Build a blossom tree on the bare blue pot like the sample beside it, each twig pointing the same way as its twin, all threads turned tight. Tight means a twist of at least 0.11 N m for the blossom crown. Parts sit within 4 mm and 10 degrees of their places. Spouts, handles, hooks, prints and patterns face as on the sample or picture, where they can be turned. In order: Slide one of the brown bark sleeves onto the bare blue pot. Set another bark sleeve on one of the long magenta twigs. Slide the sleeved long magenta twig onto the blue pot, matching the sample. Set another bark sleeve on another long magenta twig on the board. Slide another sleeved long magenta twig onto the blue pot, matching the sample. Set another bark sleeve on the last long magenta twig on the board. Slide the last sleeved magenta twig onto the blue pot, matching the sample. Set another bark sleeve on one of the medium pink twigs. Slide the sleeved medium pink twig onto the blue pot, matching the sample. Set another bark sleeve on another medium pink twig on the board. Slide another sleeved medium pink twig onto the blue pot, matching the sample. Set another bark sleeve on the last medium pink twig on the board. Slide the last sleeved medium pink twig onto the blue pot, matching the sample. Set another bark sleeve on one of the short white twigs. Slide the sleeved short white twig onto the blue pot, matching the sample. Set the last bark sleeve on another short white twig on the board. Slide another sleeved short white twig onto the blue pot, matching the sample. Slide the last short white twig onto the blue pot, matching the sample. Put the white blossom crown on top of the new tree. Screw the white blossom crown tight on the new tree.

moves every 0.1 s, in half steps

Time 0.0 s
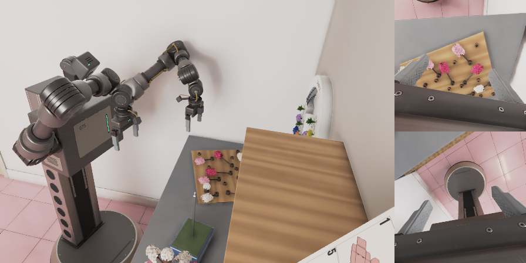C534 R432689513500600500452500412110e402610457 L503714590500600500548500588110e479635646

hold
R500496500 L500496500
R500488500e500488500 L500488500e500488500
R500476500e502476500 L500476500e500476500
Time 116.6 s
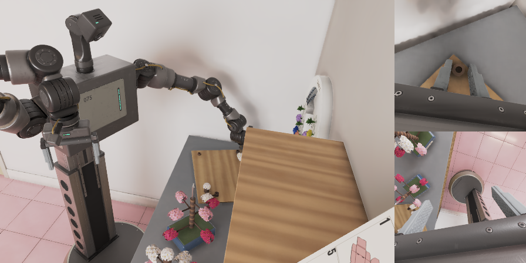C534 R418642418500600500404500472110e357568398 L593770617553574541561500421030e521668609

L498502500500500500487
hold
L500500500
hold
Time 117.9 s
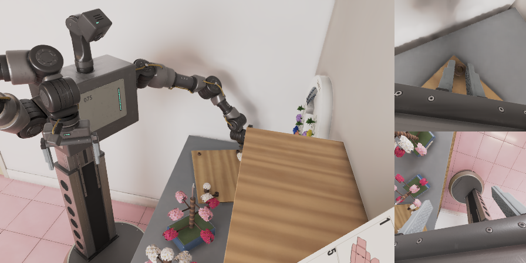C534 R419642418500600500404500472110e357568398 L593767618553574541561500421020e521666611

L496418499500498500500
L489424497500494500500
L480444493500488500500
L462466489500476502500e508486492
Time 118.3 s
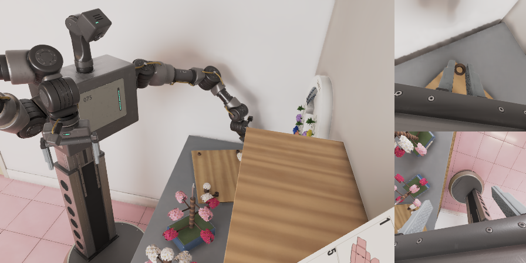C534 R418642418500600500404500472110e358568399 L591752617551574543564499424020e520657618

L448480482500462500500
L441494480502450500500
L441508478502444501500
L445522479502438501500
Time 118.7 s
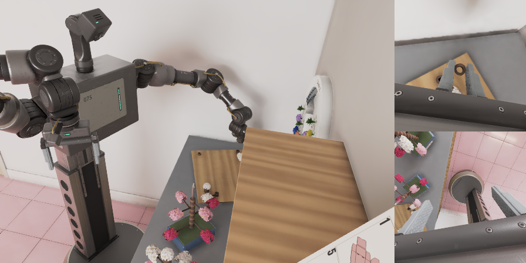C534 R418642418500600500404500472110e358568398 L580750613536575556585499447020e523659610

L452532481500438502500
L460538481500440502500
L469538483500448500500
L476530487500462500500
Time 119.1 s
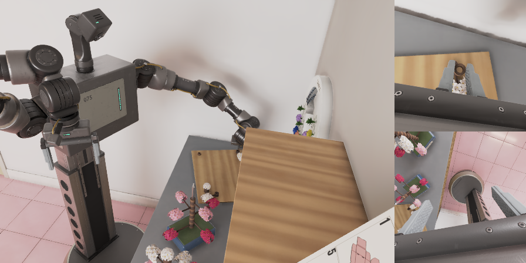C534 R418642418500600500404500472110e357568398 L572757609510575566599500485020e527669592

L484520494500476500500
L491508498500488500500
L498504499
hold
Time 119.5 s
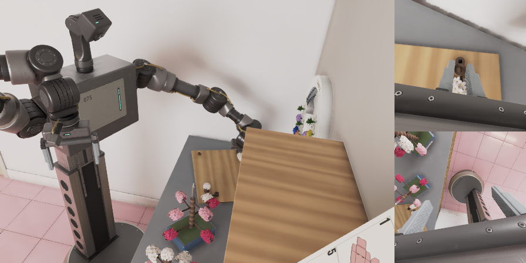C534 R418642418500600500404500472110e358568398 L570760609502575567600500497020e527672586

hold
hold
L500502508
L502506518
L503518528
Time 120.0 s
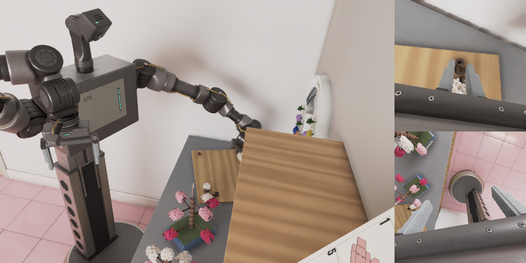C534 R418642417500600500404500472110e358568398 L570760610502574567600500496020e527672586

L504526532
L502526524
L500518510
L500510502
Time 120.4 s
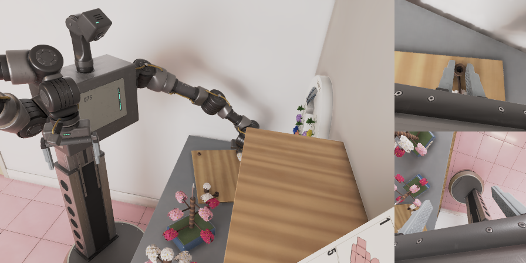C534 R418642418500600500404500472110e358568398 L570765615502575567600500497020e525675585

L500504500500500500510
L500502500500500500506
hold
hold
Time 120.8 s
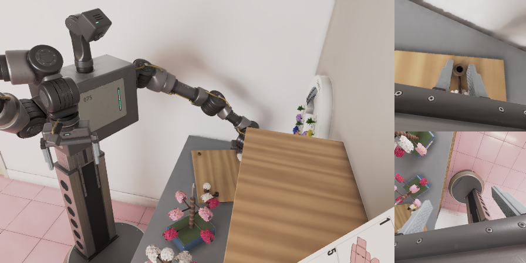C534 R418642418500600500404500472110e358568398 L571766615502575567600500496026e525676585

hold
L500506500
L500512500
L500516500
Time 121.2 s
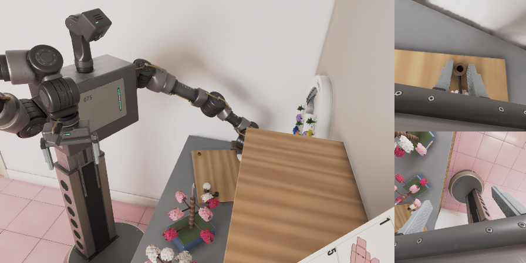C534 R418642418500600500404500472110e358568398 L571768615502575567600500496026e525677583

L500516502
hold
L500504500
hold
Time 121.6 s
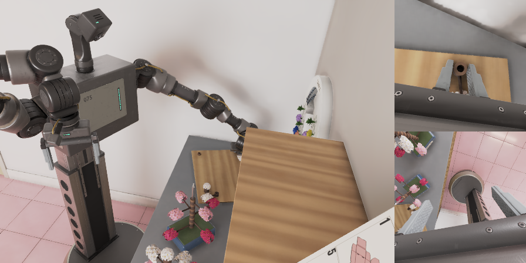C534 R418642418500600500404500472110e358568398 L571769615502574567600500496026e524679581

L500500498500500500492
L500500500
hold
L500500500500500500496
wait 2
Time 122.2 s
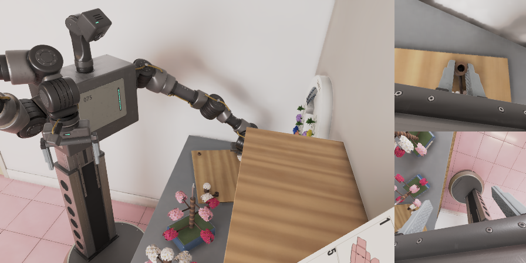C534 R418642418500600500404500472110e358568398 L571769615502574567600500496020e524679581

L500486500
L500468500500502500500
L506444492500506500500
L514428480500514500500
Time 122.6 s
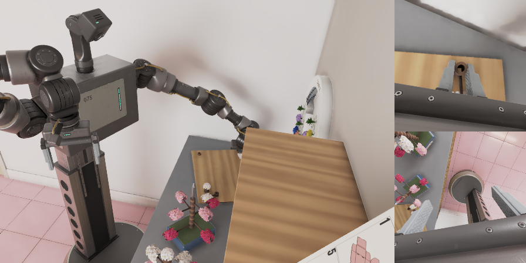C534 R419642418500600500404500472110e358568398 L571764614504574567600500494020e526674587

L528430454500530500500
L539442433500544500500
L543452417502554500500e513460509
L540454414502556500500
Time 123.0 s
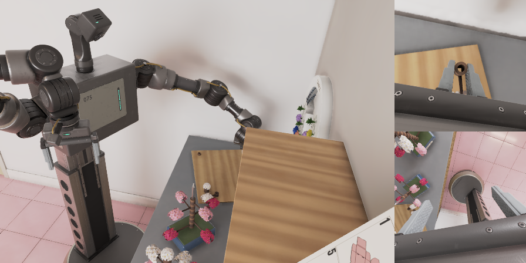C534 R418642418500600500404500472110e358568398 L578751602522574563594500467020e528664593

L535456411500560500500
L530456414500558500500
L523458418500558500500
L516458416500560500500
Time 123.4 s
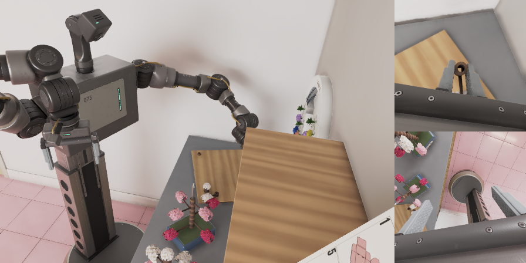C534 R418642418500600500404500472110e357568399 L585742584546574549573500431020e529658596

L510462417500560500500
R500500500 L506462416498560500500
L501462415498560500500
L496464417498560500500
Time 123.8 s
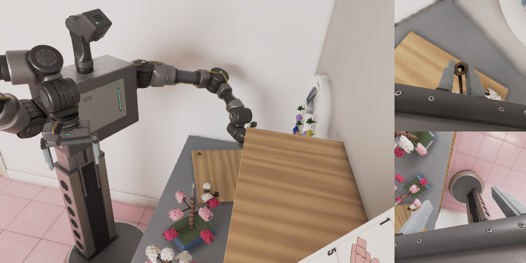C534 R418642418500600500404500472110e358568399 L586734567562574525538500407020e528652603

L490466418500560500500
L486466419500560500500
L482466420498560500500
L476468421498560500500
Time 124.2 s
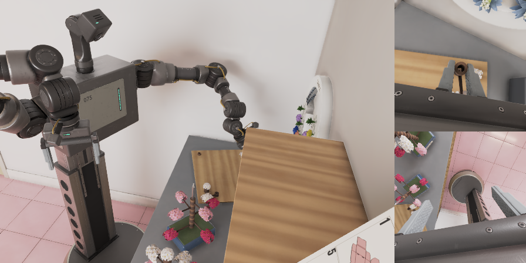C534 R418642418500600500404500472110e358568399 L583727550567574498497501400020e526648609

L472468422498560500500e488482528
L468470423498560500500e491482521
L465470424498560500500e494482516
L459472426500560500500e496490516
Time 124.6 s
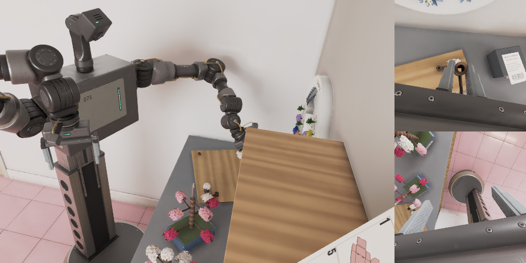C534 R418642418500600500404500472110e358568398 L577721534560574471456500410020e525645614

L457472426500560500500e498494507
L453472429498560500500e500490500
L450472430498560500500e503488497
L446474433500560500500
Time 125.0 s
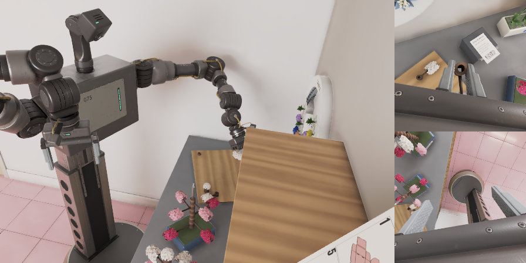C534 R418642418500600500404500472110e358568398 L568715520543574448423500436020e525643614

L442476434500560500500
L440476435500560502500
L437476437500560502500
L435474438500560500500
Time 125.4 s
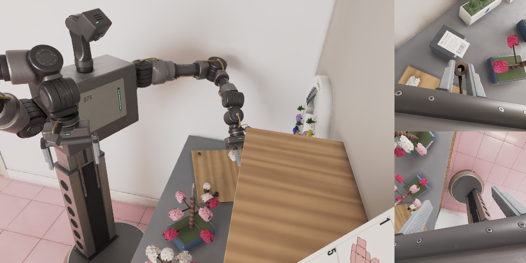C534 R418642418500600500404500472110e358568398 L555710506517574436403500474020e527642609

L434476440500560500500
L430476441500560502500
L430476443500558502500
L431478445500558500500e520482433
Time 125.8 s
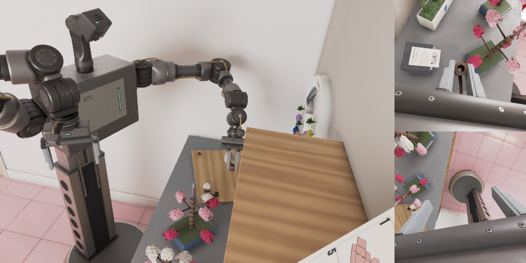C534 R418642418500600500404500472110e358568398 L541705494489574434401500516020e531640599

L429478446500560500500e520478423
L427478448500560500500e520474417
L429478448500560500500
L429478448500560500500
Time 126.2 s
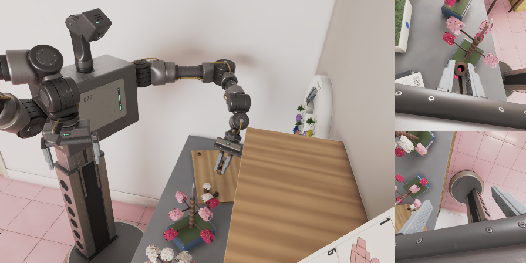C534 R418642418500600500404500472110e358568398 L527701483463574444417500556020e535635582

L432478449500558500500
L432478451500558500500
L437478456500554500500
L445482462500548500500
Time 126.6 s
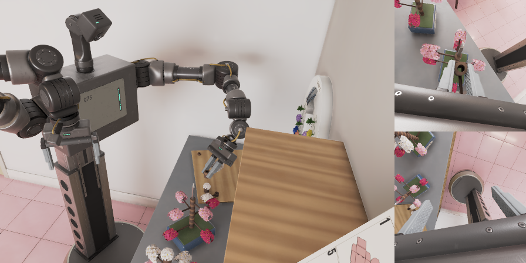C534 R418642418500600500404500472110e358568398 L513696473444574464446500584020e535629560

L460486473500536500500
L475492482500522500500
L490496492500510500500
hold
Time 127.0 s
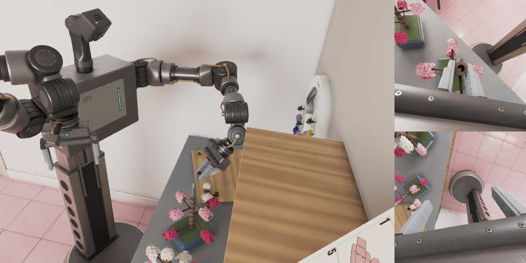C534 R418642417500600500404500472110e358568398 L507694469438574475462500593020e533625548

hold
hold
hold
L484502492
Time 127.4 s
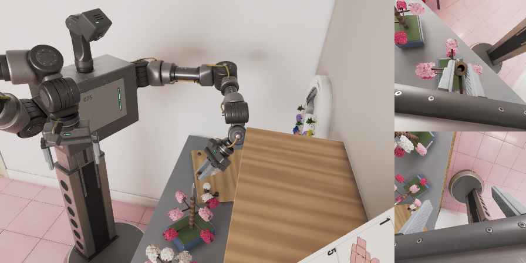C534 R418642418500600500404500472110e358568398 L507694469438574475463500593020e533625548

L471504483
L471512483
L481518488
L491524496
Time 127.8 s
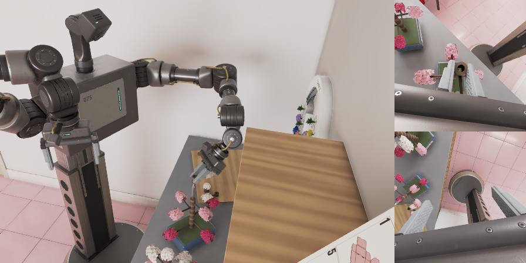C534 R418642417500600500404500472110e358568398 L502696466438574475463500593020e532627546

L498526499
L500530502
L500530500
L500530500
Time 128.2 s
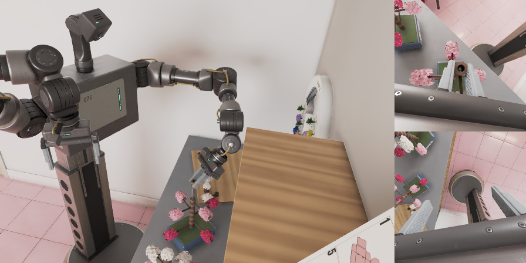C534 R418642418500600500404500472110e358568398 L502702466438574475463500593020e532630545

L500528500
L500520502
hold
hold
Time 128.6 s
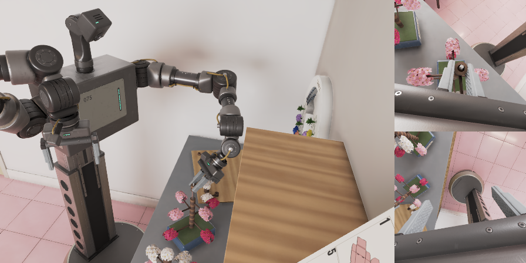C534 R418642417500600500404500472110e358568398 L502706466438574475462500593020e532633544

hold
L498508500
L498516500
L500526502
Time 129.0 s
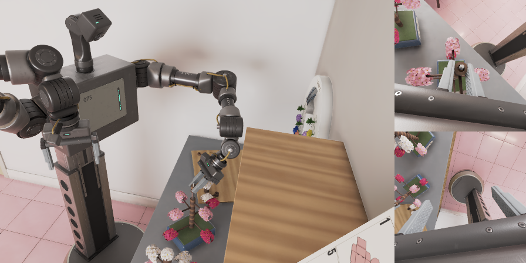C534 R418642418500600500404500472110e358568398 L502708466438574474462501593020e532634544

L500530502
L500534502
L500532502
L500528500
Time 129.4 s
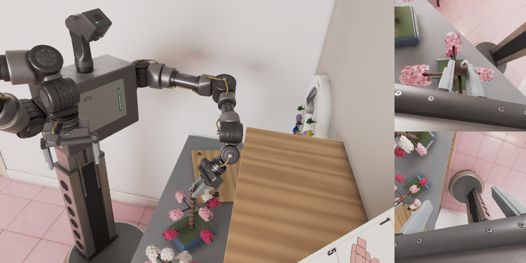C534 R418642417500600500404500472110e358568398 L502714466438574474462501593020e532638543

L498522500
L498512500
L500506500500500500510
hold
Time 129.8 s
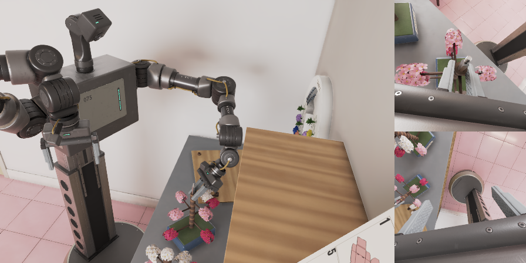C534 R418642417500600500404500472110e358568398 L502717466438574475462500593020e531639542

hold
hold
hold
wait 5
L507488502
